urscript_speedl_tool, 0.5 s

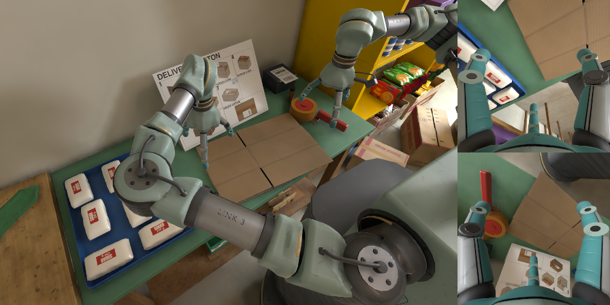R 303 516 604, 0 100 0, -87 0 -49, 142, tips 0 -82 147, 71 41 147, -71 41 147. L -76 557 487, 0 100 0, 87 0 49, 142, tips 0 82 147, 71 -41 147, -71 -41 147. Base. Camera 733, -1 78 63, 100 2 0

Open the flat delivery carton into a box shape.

speedl(in_tool([-0.014, -0.016, 0.033, -0.08, -0.10, -0.86]), a=5) # right
rq_move(50) # right
set_thumb([0.000, 0.031, -0.001]) # right
set_index([-0.033, -0.018, -0.001]) # right
set_middle([0.033, -0.018, -0.001]) # right
speedl(in_tool([0.001, -0.013, 0.029, -0.20, -0.01, 0.03]), a=5) # left
rq_move(51) # left
set_thumb([0.000, -0.033, 0.001]) # left
set_index([-0.033, 0.019, 0.001]) # left
set_middle([0.033, 0.019, 0.001]) # left
set_base([0.000, 0.000, 0.000])
